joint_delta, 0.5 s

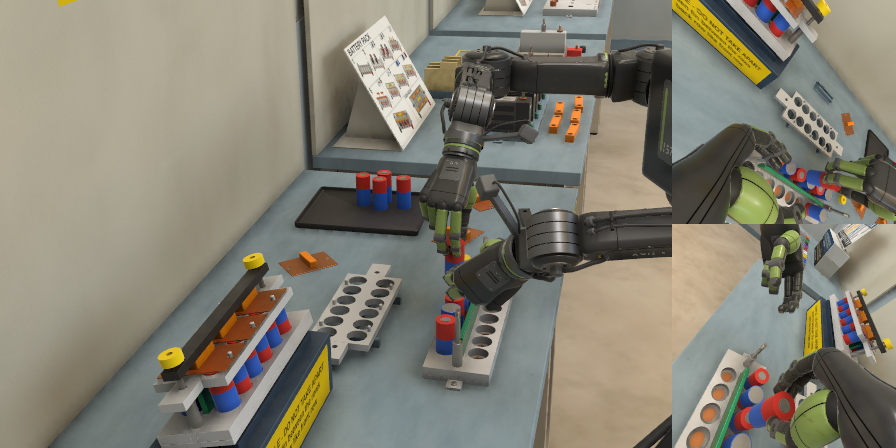R joints 92 19 -86 90 79 -59 21, 516 59 173, 0 0 -100, 61 79 0, 24, tips 15 28 124, 23 66 125, 5 67 125, -10 43 56, -22 42 51. L joints 102 60 -108 82 145 -55 45, 531 210 216, -28 -91 -30, -77 3 63, 46, tips 15 -16 124, 23 -77 125, 6 -77 125, -10 -41 65, -21 -39 59. Torso joints 428. Base. Camera 922 1378 822, -15 -90 -40, -98 18 -4

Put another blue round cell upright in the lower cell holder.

R474356487374522540406485t502525491i498486496m500486494r500500500l500500500 L385514646367566396593500t500500500i500500500m500500500r500500500l500500500 B500500500
